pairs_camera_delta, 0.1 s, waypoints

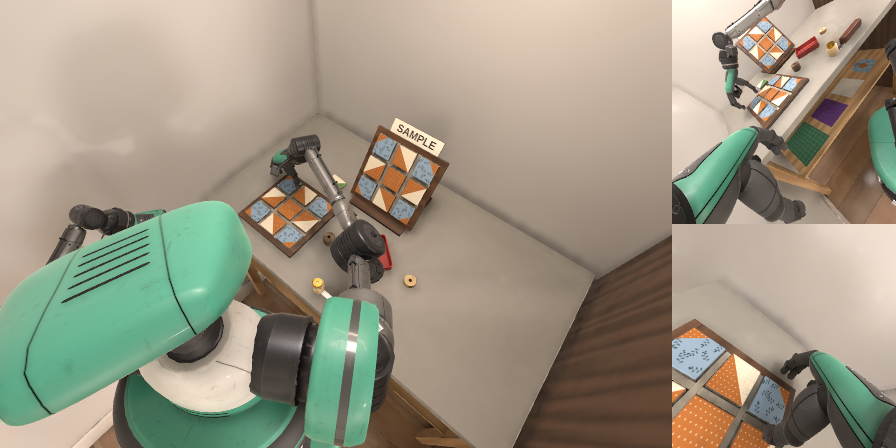R -158 -149 1087, 6 55 84, -74 -54 40, 74, tips 15 2 124, 24 91 125, 6 91 125, -10 41 64, -22 40 57. L -450 55 925, 2 53 84, -87 42 -25, 74, tips 15 -2 124, 24 -91 126, 7 -92 126, -10 -40 66, -21 -39 59. Base. Camera 890, -1 -53 -85

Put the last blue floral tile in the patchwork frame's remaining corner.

R: position x=+1 y=-2 z=-4 grip=+1 thumb thumb_x=+0 thumb_y=+0 thumb_z=+0 index index_x=+0 index_y=+0 index_z=+0 middle middle_x=+0 middle_y=+0 middle_z=+0 ring ring_x=+0 ring_y=+0 ring_z=+0 little little_x=+0 little_y=+1 little_z=+2 | L: position x=+0 y=+0 z=+0 rotation rx=+0.4 ry=+0.3 rz=-0.3 grip=+1 thumb thumb_x=+0 thumb_y=+0 thumb_z=+0 middle middle_x=+0 middle_y=+0 middle_z=+0 ring ring_x=+0 ring_y=+0 ring_z=+0 little little_x=+0 little_y=+0 little_z=+0 | base forward=+0 left=+0 turn_left=+0.0
